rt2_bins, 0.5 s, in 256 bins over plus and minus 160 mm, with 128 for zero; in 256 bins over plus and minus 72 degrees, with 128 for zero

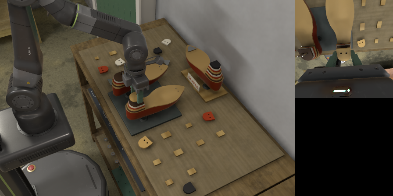R 421 -190 1031, 0 0 -100, 0 -100 0, 43. Base. Camera 106 -909 1919, 29 59 -76, 90 -44 0

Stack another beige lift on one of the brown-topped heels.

0 128 128 114 128 128 128 129 128 128 128
